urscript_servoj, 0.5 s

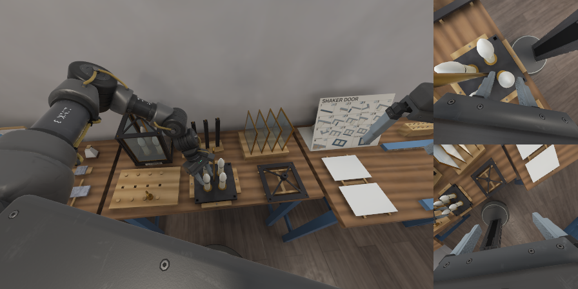R joints -33 140 53 121 -72 37 163, 428 -308 506, 0 0 -100, 0 -100 0, 110. L joints 86 30 -125 106 -37 6 -135, 420 143 133, -19 -38 -90, -90 44 0, 45. Torso joints 935. Base. Head 14 52. Camera 123 19 774, 60 15 -79, 25 -97 0
servoj([-0.5778, 2.4422, 0.9165, 2.1129, -1.2552, 0.6418, 2.8400]) # right
rq_move(0) # right
servoj([1.5094, 0.5270, -2.1866, 1.8415, -0.6413, 0.0982, -2.3526]) # left
rq_move(150) # left
set_torso([0.935])
set_base([0.000, 0.000, 0.0000])
set_head([0.2490, 0.9073])

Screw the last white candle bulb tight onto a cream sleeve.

servoj([-0.5792, 2.4384, 0.9112, 2.1062, -1.2573, 0.6407, 2.8283]) # right
servoj([1.3779, 0.6197, -2.0900, 2.1293, -0.6210, -0.6154, -1.3232]) # left
set_base([0.000, 0.000, 0.0001])
